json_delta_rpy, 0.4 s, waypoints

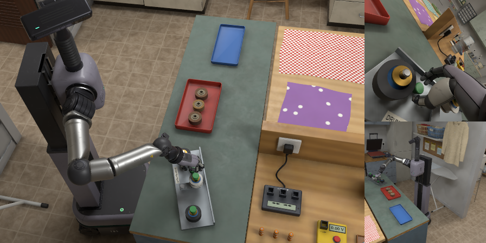R 479 -313 935, 0 0 -100, 100 -3 0, 34, tips 12 16 104, 20 62 105, 5 62 105, -8 34 55. Base. Camera 528 -1163 2381, -5 60 -80, 100 -1 -7

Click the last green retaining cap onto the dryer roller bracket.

{"arm": {"position": {"x": -0.2, "y": 0.6, "z": -4.1}, "rotation": {"roll": 0.0, "pitch": -0.1, "yaw": 0.0}, "grip": 0.35, "thumb": {"thumb_x": 0.0, "thumb_y": 4.0, "thumb_z": 0.0}, "index": {"index_x": 0.0, "index_y": -4.0, "index_z": 0.0}, "middle": {"middle_x": 0.0, "middle_y": -4.0, "middle_z": 0.0}, "ring": {"ring_x": 0.0, "ring_y": 0.0, "ring_z": 0.1}}, "base": {"forward": 0.0, "left": -0.1, "turn_left": 0.0}}
